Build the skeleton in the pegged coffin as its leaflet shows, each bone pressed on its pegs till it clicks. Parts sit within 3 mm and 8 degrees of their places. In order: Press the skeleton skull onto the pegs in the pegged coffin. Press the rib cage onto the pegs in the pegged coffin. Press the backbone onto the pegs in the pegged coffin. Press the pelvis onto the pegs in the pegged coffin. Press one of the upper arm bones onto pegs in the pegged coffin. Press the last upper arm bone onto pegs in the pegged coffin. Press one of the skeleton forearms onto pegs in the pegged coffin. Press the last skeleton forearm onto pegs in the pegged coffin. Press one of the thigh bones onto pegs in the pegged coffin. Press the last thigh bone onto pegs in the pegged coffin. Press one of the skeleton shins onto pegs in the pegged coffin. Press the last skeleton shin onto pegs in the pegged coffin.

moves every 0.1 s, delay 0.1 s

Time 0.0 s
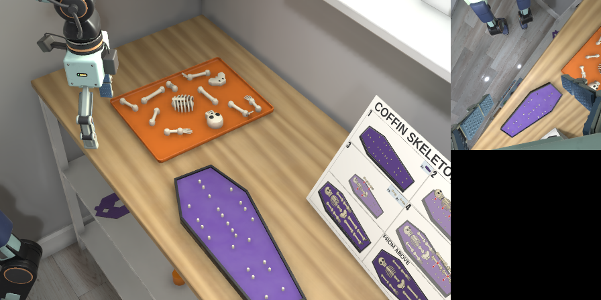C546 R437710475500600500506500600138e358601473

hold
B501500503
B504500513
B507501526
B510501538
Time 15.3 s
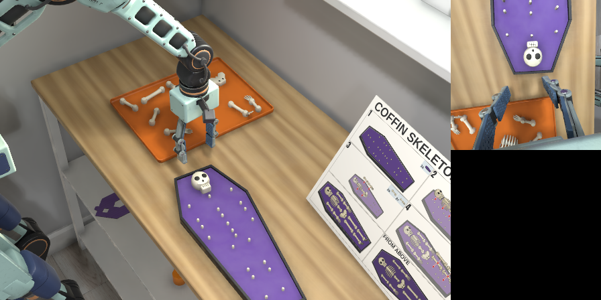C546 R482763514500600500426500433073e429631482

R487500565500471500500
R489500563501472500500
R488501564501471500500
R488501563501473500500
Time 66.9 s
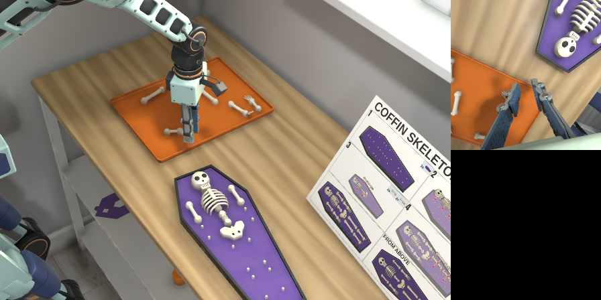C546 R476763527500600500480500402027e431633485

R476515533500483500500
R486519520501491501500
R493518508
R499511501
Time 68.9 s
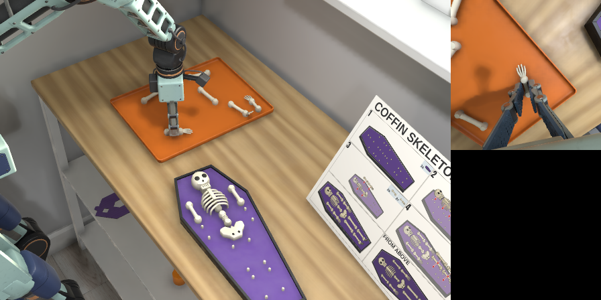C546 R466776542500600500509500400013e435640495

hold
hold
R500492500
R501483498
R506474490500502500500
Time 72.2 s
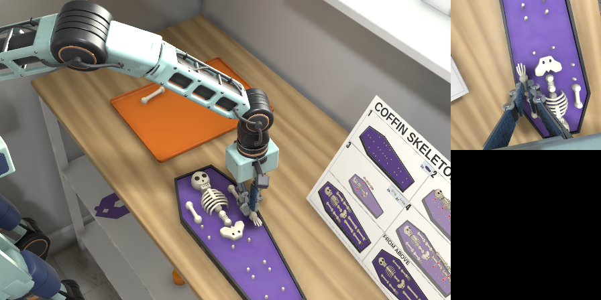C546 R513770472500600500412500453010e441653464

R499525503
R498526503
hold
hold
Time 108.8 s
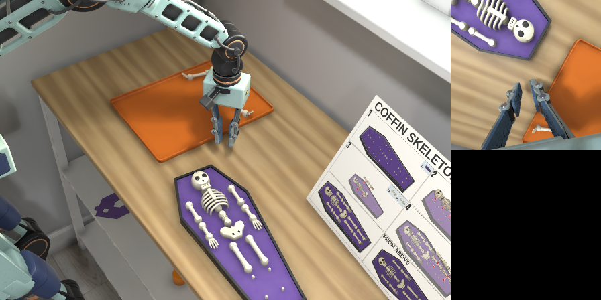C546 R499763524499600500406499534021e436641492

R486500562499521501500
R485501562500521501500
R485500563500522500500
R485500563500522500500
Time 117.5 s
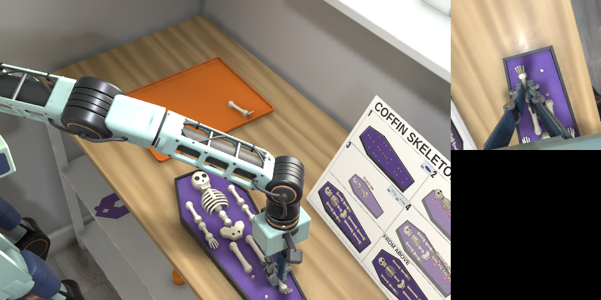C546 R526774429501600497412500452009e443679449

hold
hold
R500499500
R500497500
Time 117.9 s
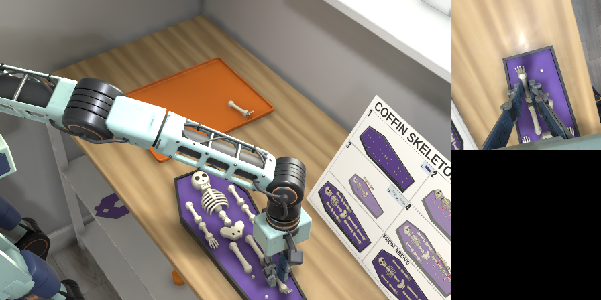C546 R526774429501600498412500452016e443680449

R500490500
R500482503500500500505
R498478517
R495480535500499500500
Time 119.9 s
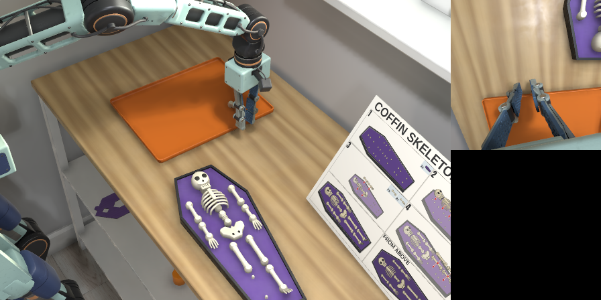C546 R511763540500600500427500431021e444657496

R492508559
R494514548500498500500
R496519530
R499521513
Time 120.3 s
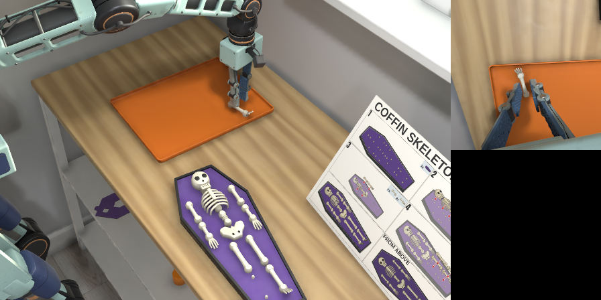C546 R508768564499600500431500428021e443667513

R500513503
R501504500
hold
hold
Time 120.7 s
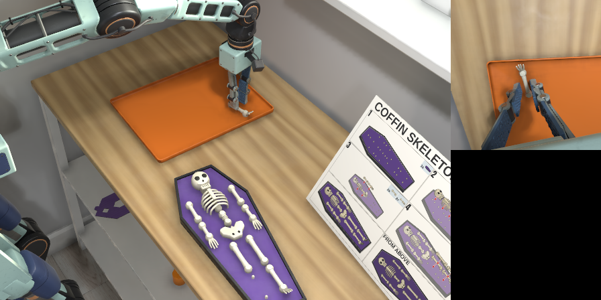C546 R508772565500600500431500428021e443672516

R500507500
R500513500
R500512500
R500506500
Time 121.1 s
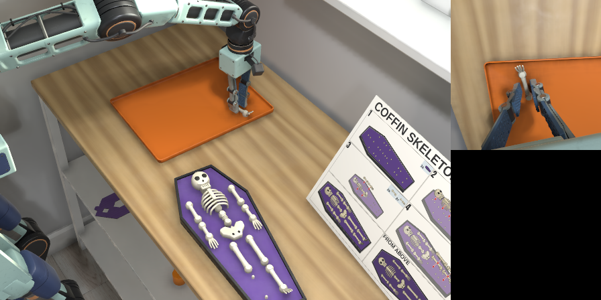C546 R508776565500600500431500428021e443674516

hold
R500501500
hold
R500500500500500500479
hold
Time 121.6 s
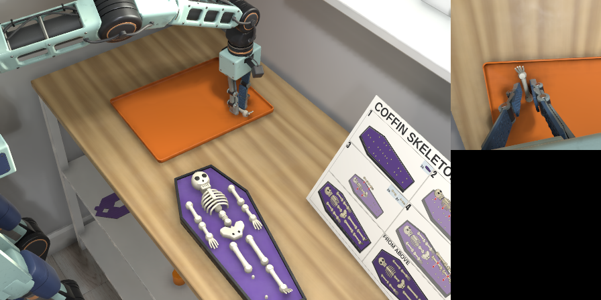C546 R508777565500600500431500428021e443675516

hold
hold
hold
hold
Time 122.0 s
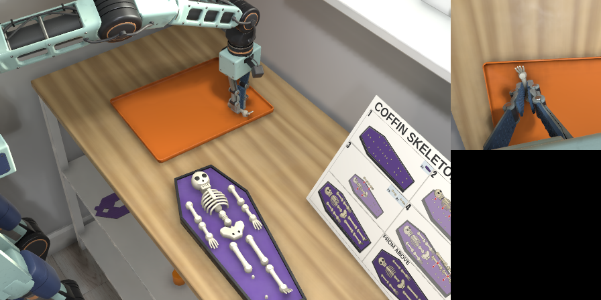C546 R508777565500600500431500428009e443675516

hold
hold
R500492500
R500483498
R501474488e501479485
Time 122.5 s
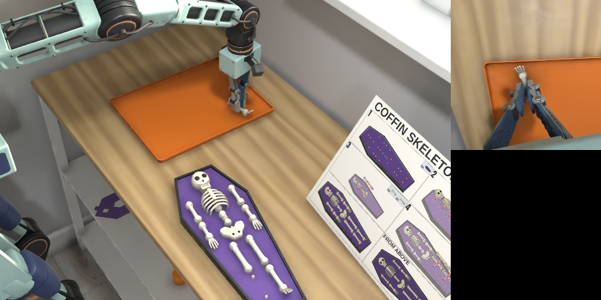C546 R508775565500600500431500428008e443674516

R502471475500501500500
R503477458500502501500
R504487445500503501500
R504495437500504501500
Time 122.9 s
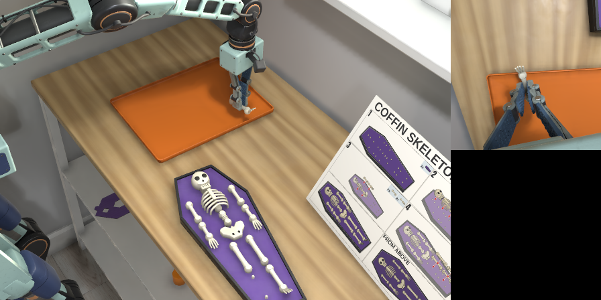C546 R509764552500600500429500429008e443662507

R504498436500504501500
R503500437500504501500
R504500436500505500500
R504500436500505500500
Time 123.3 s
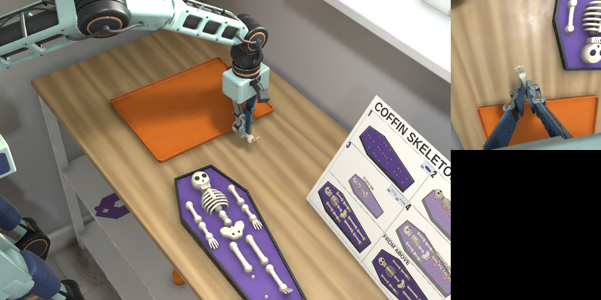C546 R511764524500600501425500434008e443654489

R504500436499504500500
R504500438499504501500
R505500437499505500500
R504500437500505500500
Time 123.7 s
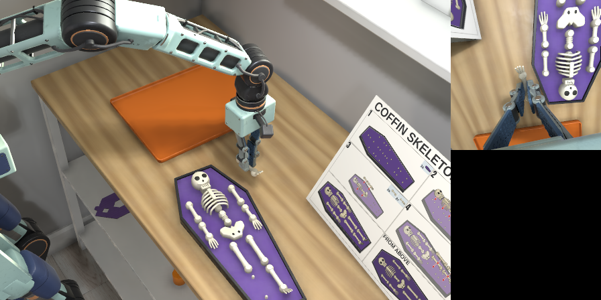C546 R512764496500600500421500439008e441650474

R504500437500504500500
R504500437500504500500
R504501436499505500500
R504500435499505500500
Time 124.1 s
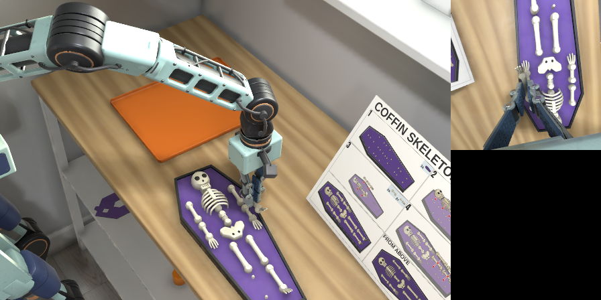C546 R514764469500600501417500445008e439651461

R505500437499504500500
R505500435499504500500
R504501439500504500500
R503504446500503499500
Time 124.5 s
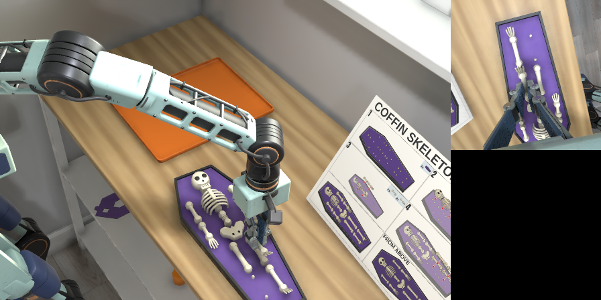C546 R516764441499600500413500450008e437656449

R503509453499502499500
R502515471
R501518486499501500500
R501512496
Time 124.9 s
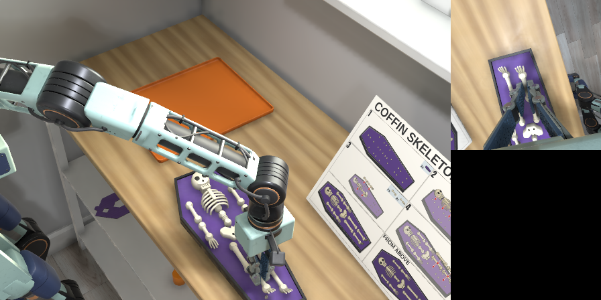C546 R517769424500600500412500453008e437668442

hold
R500499500
hold
hold
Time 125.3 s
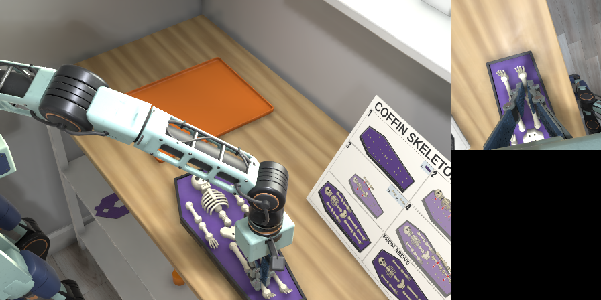C546 R517770424500600500412500453008e437668442

hold
R500501500
R500503500
R500505500
R500506500
R500507500
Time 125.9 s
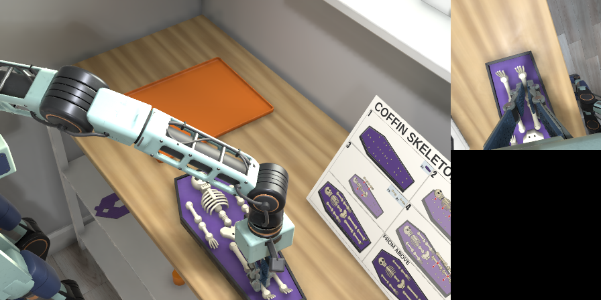C546 R517771424500600500412500453008e438669442

R500509500
R500510500
R499512500
R499514500
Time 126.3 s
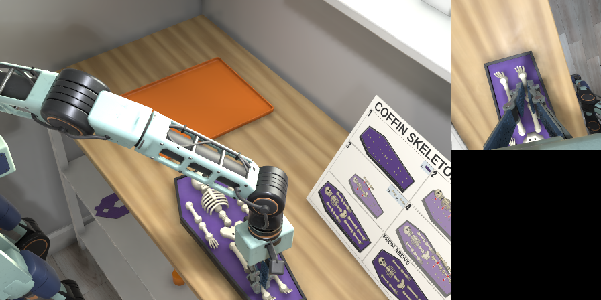C546 R517773424500600500412500453008e438670442

R499515500
hold
R499513500
hold
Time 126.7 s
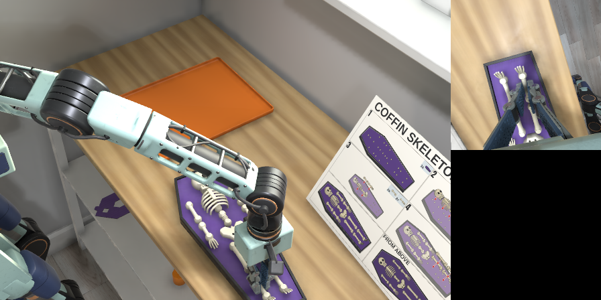C546 R517774424501600500412501453008e438671442

R499511500
R499506500
R499500500501500501510
R499499500501500501508
R500499500
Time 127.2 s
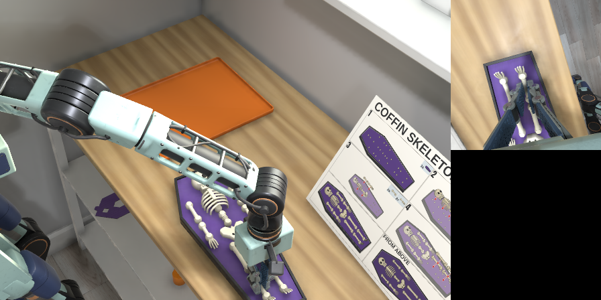C546 R517774424500600500412500453010e438670442

hold
hold
R500499500
R500497500
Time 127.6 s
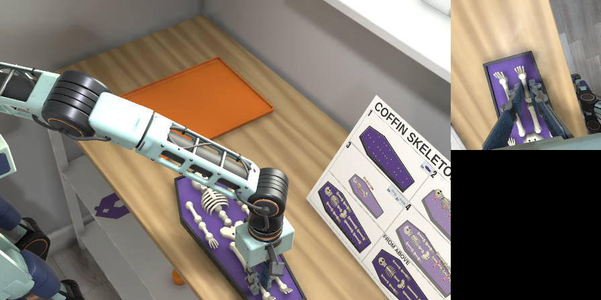C546 R517774424500600500412500453016e438671442

R500491500
R499484500500500500540e496490497
R497473501500500500540e492481496
R493464503500500500540
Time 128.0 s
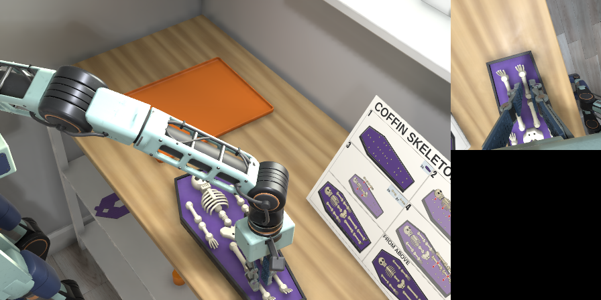C546 R516767424500600500412500453026e436666441

R486457506500500500534
R478458508
R475466509
R475476510
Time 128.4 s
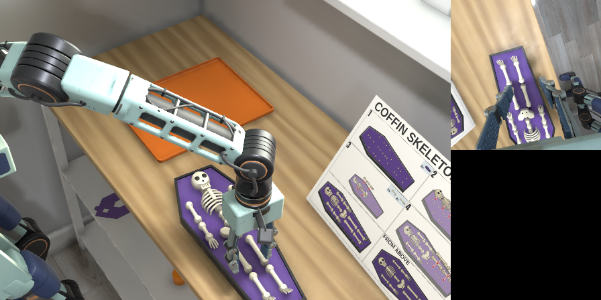C546 R508750427501600500412501453060e428647441

R482487507
R490493503
hold
R499499501
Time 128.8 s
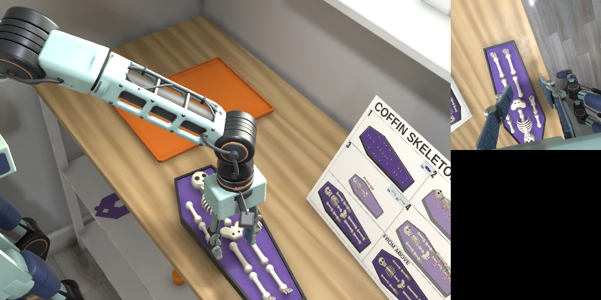C546 R503746429501600500412501453060e424641441

hold
hold
hold
hold
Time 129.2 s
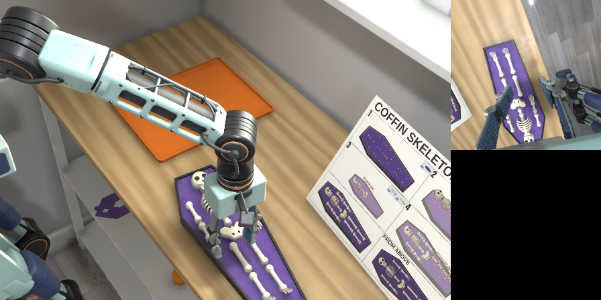C546 R503745429500600500412500453060e424641441

hold
hold
hold
hold
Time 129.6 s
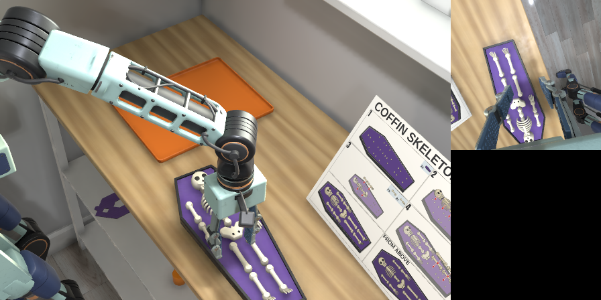C546 R503746429500600500412500453060e424641441

done
